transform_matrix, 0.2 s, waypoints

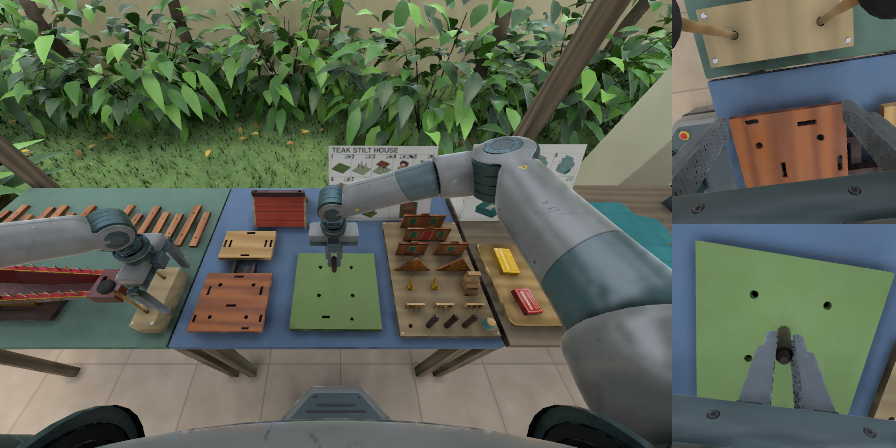R 535 7 881, 0 0 -100, 0 -100 0, 16. L 445 462 899, 0 0 -100, 100 0 0, 128. Base. Head 0 50. Camera 133 3 1549, 64 0 -77, 0 -100 0
right matrix: 1.000 -0.003 -0.003 0.535 -0.003 -1.000 -0.004 0.007 -0.003 0.004 -1.000 0.881; gripper: 0.016
left matrix: 0.000 1.000 0.003 0.445 1.000 0.000 0.001 0.462 0.001 0.003 -1.000 0.899; gripper: 0.128
base: 0.000 0.000 0.000
head: 0.000 0.872

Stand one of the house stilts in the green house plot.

right matrix: 1.000 -0.003 0.005 0.564 -0.003 -1.000 0.000 0.049 0.005 0.000 -1.000 0.866; gripper: 0.000
